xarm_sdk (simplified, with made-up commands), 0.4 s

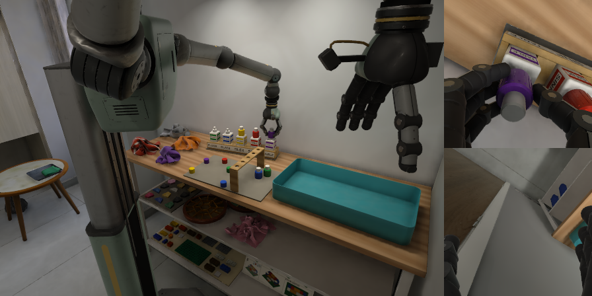R 516 -383 511, 0 0 -100, 0 100 0, 126, tips 0 -75 145, 23 74 147, 0 74 147, -23 74 147. L 533 602 141, 0 -1 -100, -99 14 0, 30, tips 0 22 145, 23 -17 145, 0 -26 147, -23 -18 146. Base. Camera 289 -753 670, -2 91 -41, 100 0 -5
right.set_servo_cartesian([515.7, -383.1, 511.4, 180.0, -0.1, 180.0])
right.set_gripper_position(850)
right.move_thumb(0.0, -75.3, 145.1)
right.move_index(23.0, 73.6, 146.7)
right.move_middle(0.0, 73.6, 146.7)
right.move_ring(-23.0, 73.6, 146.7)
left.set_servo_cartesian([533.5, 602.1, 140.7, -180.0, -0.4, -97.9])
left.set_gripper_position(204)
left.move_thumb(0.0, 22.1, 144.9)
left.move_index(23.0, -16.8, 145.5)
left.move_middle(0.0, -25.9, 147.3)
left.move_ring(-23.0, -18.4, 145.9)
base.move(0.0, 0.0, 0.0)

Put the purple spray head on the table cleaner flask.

right.set_servo_cartesian([515.5, -383.4, 511.4, 180.0, 0.0, 180.0])
left.set_servo_cartesian([534.0, 603.5, 137.0, -179.5, -0.6, -124.0])
left.set_gripper_position(104)
left.move_thumb(0.0, 20.2, 144.9)
left.move_index(23.0, -18.5, 146.5)
left.move_middle(0.0, -19.9, 146.1)
left.move_ring(-23.0, -20.2, 146.9)
